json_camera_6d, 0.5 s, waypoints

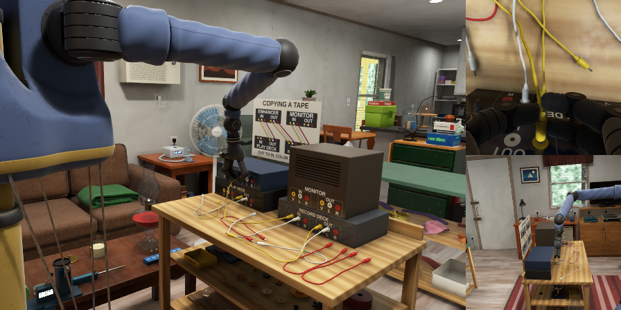R 15 120 1630, 7 97 25, -65 -15 75, 2, tips 0 -15 158, 15 6 160, -15 13 160. Base. Camera 1319, 3 -98 -18
{"arm": {"position": [0.015, 0.120, 1.630], "rotation": [-0.759, 0.209, -0.617, -0.648, -0.147, 0.748], "gripper": 0.002, "thumb": [0.000, -0.015, 0.158], "index": [0.015, 0.006, 0.160], "middle": [-0.015, 0.013, 0.160]}, "base": [0.000, 0.000, 0.000]}

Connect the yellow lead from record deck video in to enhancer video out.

{"arm": {"position": [0.020, 0.118, 1.634], "rotation": [-0.758, 0.210, -0.617, -0.648, -0.147, 0.747], "gripper": 0.000, "thumb": [0.000, -0.005, 0.153], "index": [0.015, -0.001, 0.156], "middle": [-0.015, 0.005, 0.156]}, "base": [0.000, 0.000, 0.000]}
